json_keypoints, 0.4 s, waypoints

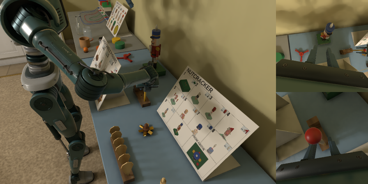R 488 -219 882, 16 58 -80, 97 -26 0, 36. L 548 191 1210, 50 -19 -84, -36 -93 0, 28. Base. Camera 182 -949 1474, 27 74 -62, 94 -34 0
{"right": {"points": [469.4, -288.5, 977.8, 461.5, -211.4, 882.0, 515.4, -226.0, 882.1]}, "left": {"points": [488.1, 214.3, 1311.4, 539.7, 168.7, 1210.2, 556.9, 213.9, 1210.2]}, "base": [0.0, 0.0, 0.000]}

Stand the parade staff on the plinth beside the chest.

{"right": {"points": [469.6, -288.3, 977.7, 479.0, -215.8, 882.0, 498.3, -221.1, 882.0]}, "left": {"points": [488.1, 214.4, 1311.3, 539.7, 168.8, 1210.1, 556.9, 214.0, 1210.1]}, "base": [0.0, 0.1, 0.000]}
